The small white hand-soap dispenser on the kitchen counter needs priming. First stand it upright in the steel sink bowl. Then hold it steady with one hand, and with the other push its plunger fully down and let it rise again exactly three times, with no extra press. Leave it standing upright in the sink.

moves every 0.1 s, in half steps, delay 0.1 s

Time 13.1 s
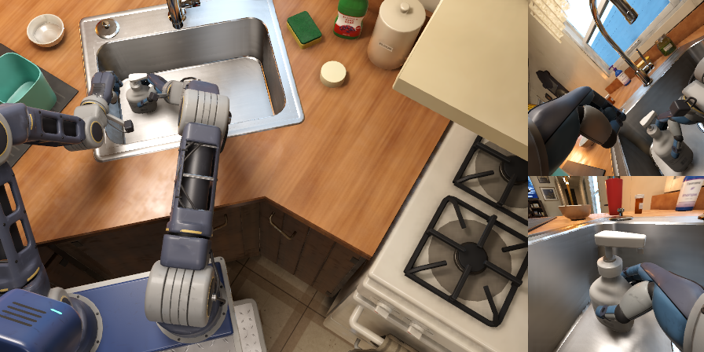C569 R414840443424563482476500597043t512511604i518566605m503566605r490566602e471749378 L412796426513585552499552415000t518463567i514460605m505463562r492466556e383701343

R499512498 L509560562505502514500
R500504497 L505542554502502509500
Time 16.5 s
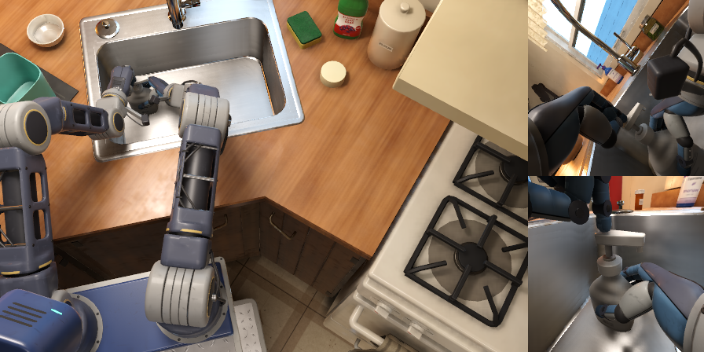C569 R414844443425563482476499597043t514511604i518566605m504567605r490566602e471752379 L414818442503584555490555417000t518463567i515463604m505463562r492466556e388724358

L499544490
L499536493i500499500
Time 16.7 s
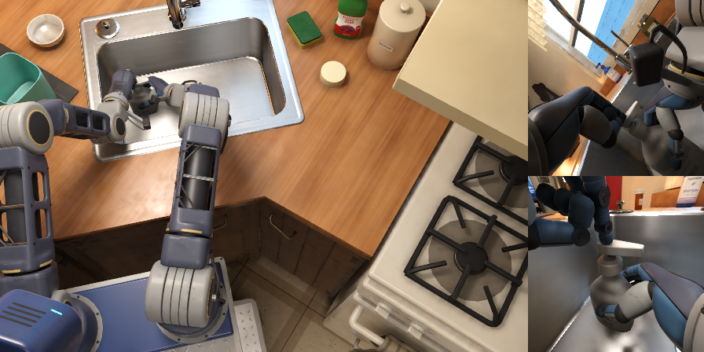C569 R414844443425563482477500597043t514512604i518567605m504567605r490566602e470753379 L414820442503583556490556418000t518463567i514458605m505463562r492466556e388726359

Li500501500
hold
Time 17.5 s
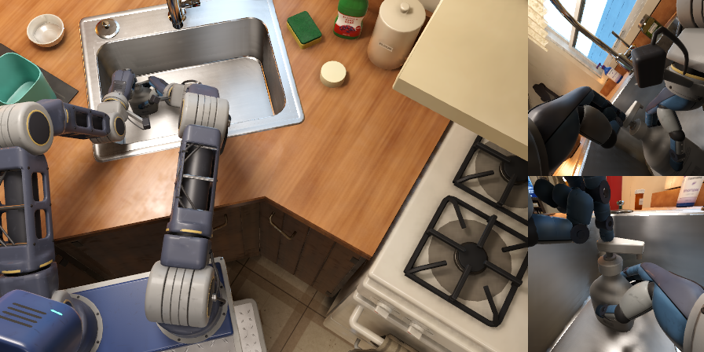C569 R414844443424563482476500597043t513511604i517566605m503567605r490566602e470753379 L414817442503583555490555417000t518463567i515460604m505463562r492466556e388723357

L500474503i501504499
L500490500i500501500
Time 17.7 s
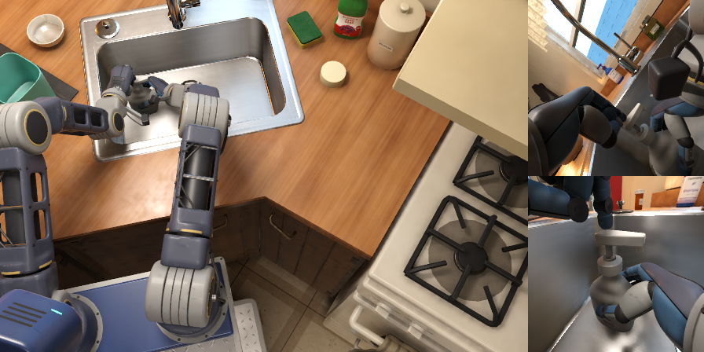C569 R414844443425563482476500597043t513511604i517566605m503567605r490566602e471752379 L414814443503584555490555417000t518463567i515463603m505463562r492466556e388721356

L499514496i500498501
L501534492i499497501
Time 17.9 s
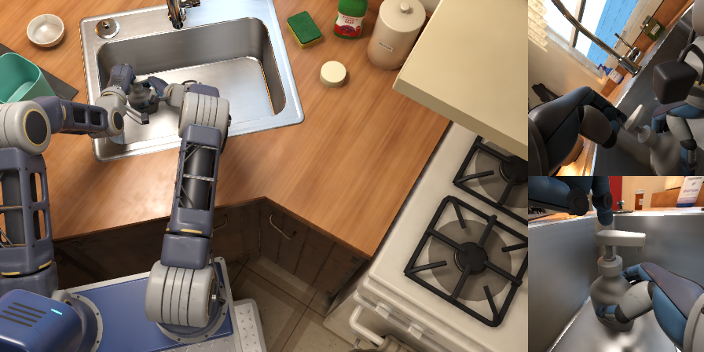C569 R414844443425563482476500597043t513511604i517566605m503567605r490566602e471752379 L414816442503584555490555417000t518463567i515462604m505463562r492466556e388722357

L501544489
L499544490
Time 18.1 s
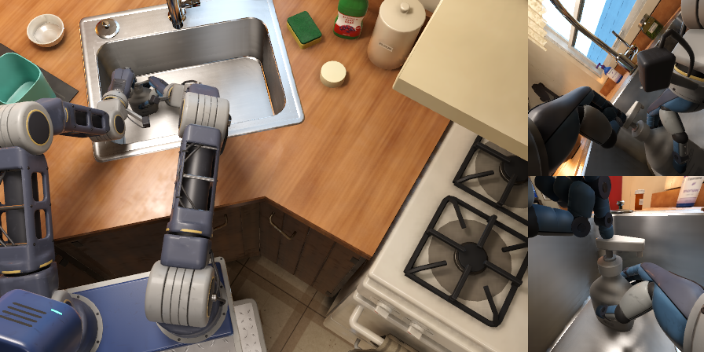C569 R414843443425563482476500597043t512511604i517566605m503567605r490566602e471752379 L414819442503583555490555417000t518463567i514460605m505463562r492466556e388725358

L498536491i500499500
hold
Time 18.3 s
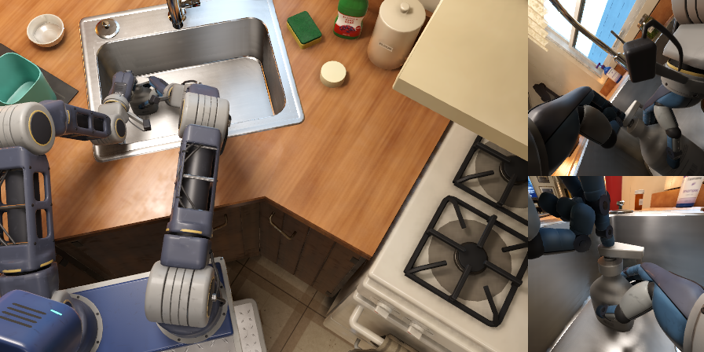C569 R414843443424563482477500597043t512511604i517566605m503567605r490566602e470753379 L414821441503583556490556418000t518463567i514456606m505463562r492466556e388726359

Li501504499
L499526496
L499524496i501505498
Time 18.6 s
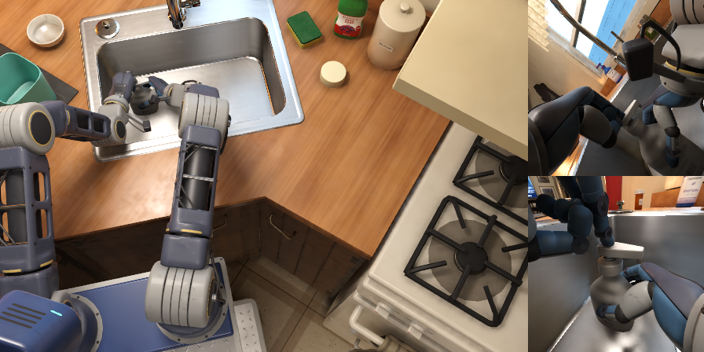C569 R414843443424563482477500597043t512512604i517566605m503567605r490566602e470753379 L414821441503582557490557418000t518463567i514455606m505463562r492466556e388726359

L500506500i501506498
L500486503i501506498
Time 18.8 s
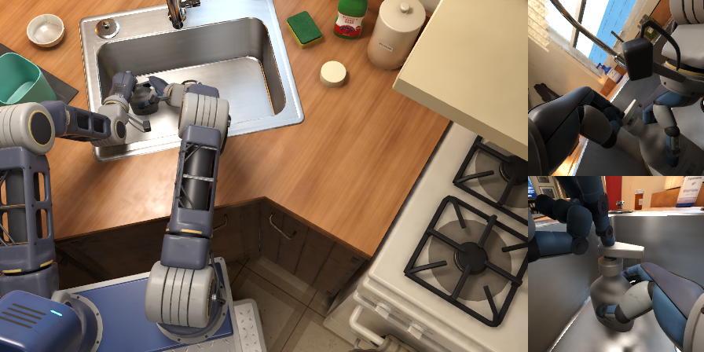C569 R414843443424563482477500597043t513511604i517566605m503567605r490566602e470753379 L414821441503583556490556418000t518463567i514454606m505463562r492466556e388726358

L500466506i501506498
L501458504i501506498
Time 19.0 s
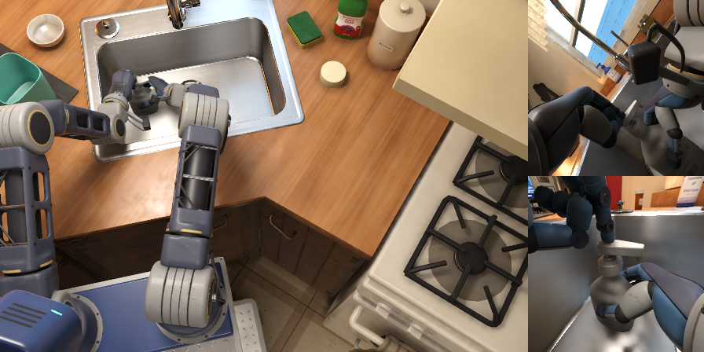C569 R414844443424563482476500597043t512511604i517566605m503567605r490566602e470753379 L414819442503583556490556417000t518463567i514457605m505463562r492466556e388725358

L501466504i501506498
Li500502499
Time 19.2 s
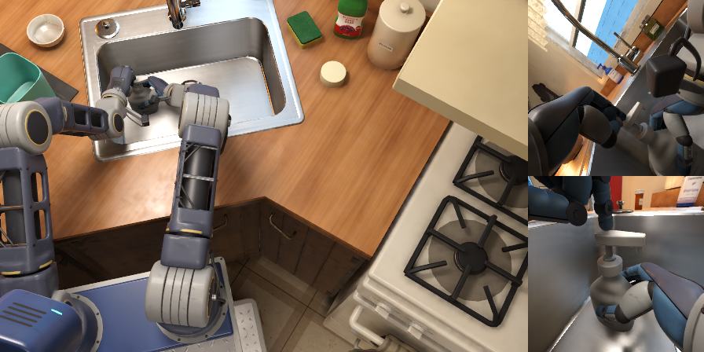C569 R414844443425563482476500597043t512511604i517566605m504567605r490566602e471752379 L414815442503584555490555417000t518463567i515461604m505463562r492466556e388721356

Li500499501
Li499496502
